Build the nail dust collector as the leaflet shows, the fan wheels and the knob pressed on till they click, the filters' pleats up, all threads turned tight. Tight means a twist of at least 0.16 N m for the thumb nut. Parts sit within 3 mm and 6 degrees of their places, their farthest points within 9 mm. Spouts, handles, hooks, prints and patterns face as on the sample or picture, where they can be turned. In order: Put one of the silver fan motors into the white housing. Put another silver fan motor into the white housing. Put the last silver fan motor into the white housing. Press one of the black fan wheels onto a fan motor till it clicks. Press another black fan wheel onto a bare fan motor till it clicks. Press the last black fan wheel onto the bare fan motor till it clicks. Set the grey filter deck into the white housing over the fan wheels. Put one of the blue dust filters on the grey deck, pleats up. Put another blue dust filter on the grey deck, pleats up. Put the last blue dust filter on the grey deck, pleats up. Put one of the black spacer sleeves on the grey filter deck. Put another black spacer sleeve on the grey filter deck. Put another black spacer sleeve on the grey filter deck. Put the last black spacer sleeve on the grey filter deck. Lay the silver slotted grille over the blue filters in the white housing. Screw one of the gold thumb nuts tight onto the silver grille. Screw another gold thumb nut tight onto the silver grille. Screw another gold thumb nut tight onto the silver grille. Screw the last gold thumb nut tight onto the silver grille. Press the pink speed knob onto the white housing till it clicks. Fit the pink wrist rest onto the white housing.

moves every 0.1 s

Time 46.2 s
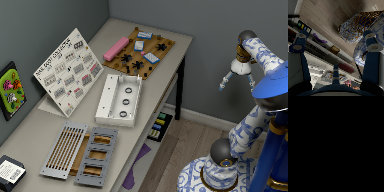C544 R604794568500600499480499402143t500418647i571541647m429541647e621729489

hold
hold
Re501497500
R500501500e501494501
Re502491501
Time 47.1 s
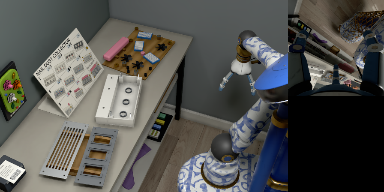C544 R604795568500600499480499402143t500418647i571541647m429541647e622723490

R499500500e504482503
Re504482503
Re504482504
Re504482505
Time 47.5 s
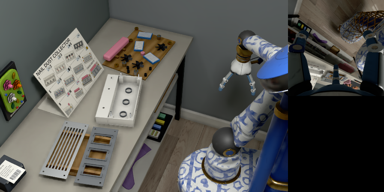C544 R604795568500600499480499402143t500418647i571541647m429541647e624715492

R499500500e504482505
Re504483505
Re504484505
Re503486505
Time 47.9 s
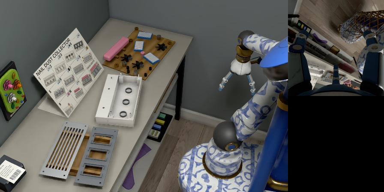C544 R604795568500600499480499402143t500418647i571541647m429541647e625708494

R500499500e503489504
Re502491503
hold
R500499500e501496501
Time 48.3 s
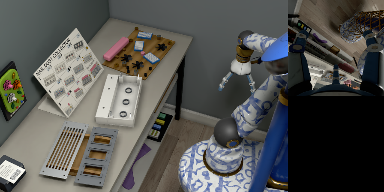C544 R604795568500600499480499402143t500418647i571541647m429541647e626704496

Re501498500
hold
hold
hold
B500499500
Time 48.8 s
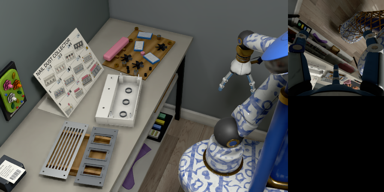C544 R604794568500600499480499402143t500418647i571541647m429541647e627704496

B502495499
B504488497
B507480495
B510473494
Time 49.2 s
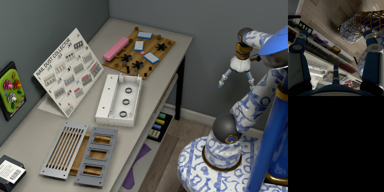C544 R604794574500600500479500402143t500418647i571541647m429541647e626704500

B512466493
B514459491
B516453490
B518448489
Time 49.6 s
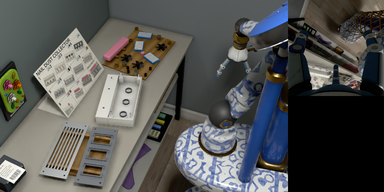C544 R605794593500600499476500403143t500418647i571541647m429541647e624704517

B519444488
B520440486
B521437486
B522435486
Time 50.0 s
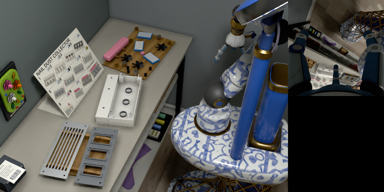C544 R606794616500600499473500404143t500418647i571541647m429541647e623704542

B523435486
B523434485
B522435485
B521437486
